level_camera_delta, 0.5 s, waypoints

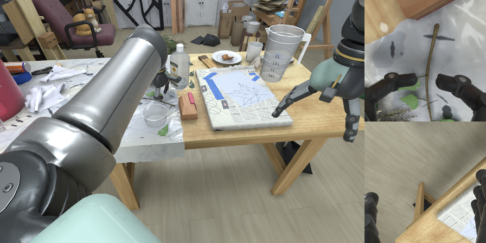R 301 308 322, 0 100 0, -78 0 63, 126, tips 0 -75 145, 23 74 147, 0 74 147, -23 74 147. L -89 551 746, 5 99 14, -38 15 -91, 22, tips 0 22 129, 23 -102 129, 0 -17 131, -23 -102 129. Camera 595, 0 70 72, 100 0 0

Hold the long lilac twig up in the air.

R500500500 L500510502501500500498t500497499i500499500m500500500r500499500
